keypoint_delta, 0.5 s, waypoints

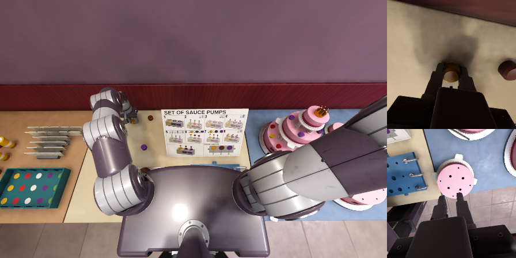R 413 563 133, 0 100 0, 100 0 0, 21. L -386 865 520, 1 100 -1, 100 -1 1, 31. Base. Head 0 62. Camera 881, 0 88 47, 100 0 0

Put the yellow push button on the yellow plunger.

R500500500 L513380341491501501510501502 B500500500
